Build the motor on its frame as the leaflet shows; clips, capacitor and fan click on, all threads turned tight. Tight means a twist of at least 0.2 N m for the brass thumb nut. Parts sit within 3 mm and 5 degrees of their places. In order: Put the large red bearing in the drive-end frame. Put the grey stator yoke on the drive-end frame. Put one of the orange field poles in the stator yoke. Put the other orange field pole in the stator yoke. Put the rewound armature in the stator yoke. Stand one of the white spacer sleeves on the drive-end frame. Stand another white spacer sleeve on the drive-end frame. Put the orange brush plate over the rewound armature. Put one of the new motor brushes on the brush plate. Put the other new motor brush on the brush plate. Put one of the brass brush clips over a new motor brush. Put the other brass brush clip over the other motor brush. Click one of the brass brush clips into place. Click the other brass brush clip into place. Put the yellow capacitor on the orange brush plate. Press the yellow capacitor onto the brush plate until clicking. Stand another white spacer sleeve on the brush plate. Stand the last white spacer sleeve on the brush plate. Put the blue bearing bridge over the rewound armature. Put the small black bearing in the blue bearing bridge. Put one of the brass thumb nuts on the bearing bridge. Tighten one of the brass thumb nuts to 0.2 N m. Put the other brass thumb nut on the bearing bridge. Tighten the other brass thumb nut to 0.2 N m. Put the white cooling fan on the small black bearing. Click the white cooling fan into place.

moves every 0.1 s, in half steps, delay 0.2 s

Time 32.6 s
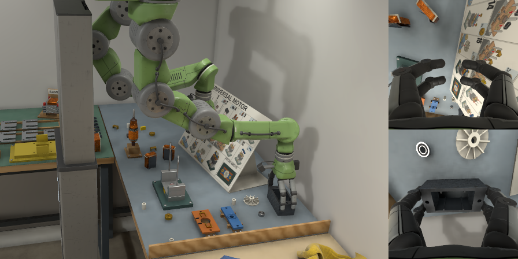C525 R590715596509600502482500598109t518437647i518562647m482562647r482437647e514636568 L518689656500600500582500558028t518522630i518478631m482478631r482522631e442641649

Rt500499500i500501500m500501500r500499500
Rt500499500i500501500m500501500r500499500
Rt500498501i500501501m500501501r500499501
Rt500494500i500505501m500505501r500495501
Ri500506500m500506500r500493500
Ri500504499m500504499r500496499
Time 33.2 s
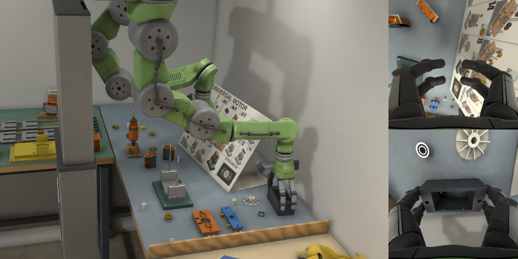C525 R590715596509600502482500598117t518433647i518566647m482566647r482434647e514636568 L518689656500600500582500558028t518522630i518478631m482478631r482522631e442641649

Rr500500499
Rt500501500
hold
Rr500499500
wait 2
R498478499
R498452499
